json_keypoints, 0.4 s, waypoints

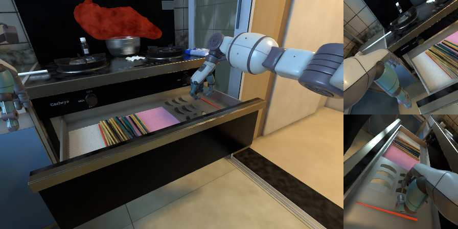R 914 -417 57, -1 -13 -99, 14 98 -13, 14, tips 24 34 134, 26 81 135, 9 55 88. L 825 252 209, 0 0 -100, -100 0 0, 119, tips 21 13 152, 30 -130 154, 6 -130 154. Camera 268 90 403, 79 -40 -47, -48 -88 -5
{"right": {"points": [915.2, -402.1, 176.0, 911.4, -434.0, 59.1, 916.2, -400.7, 54.8], "thumb": [24.0, 33.9, 134.1], "index": [25.7, 81.4, 135.4], "middle": [8.6, 54.9, 88.4]}, "left": {"points": [824.9, 252.0, 329.5, 755.4, 251.9, 209.5, 894.4, 251.9, 209.4], "thumb": [21.3, 13.5, 151.9], "index": [30.0, -129.6, 153.6], "middle": [5.8, -130.1, 154.5]}}

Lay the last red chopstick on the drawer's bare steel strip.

{"right": {"points": [900.9, -302.1, 184.0, 895.8, -347.2, 69.2, 902.3, -290.1, 61.1], "thumb": [20.4, 15.7, 146.7], "index": [22.4, 97.8, 145.3], "middle": [8.6, 54.2, 91.9]}, "left": {"points": [825.2, 251.9, 329.2, 755.6, 252.0, 209.3, 894.6, 251.9, 209.2]}}
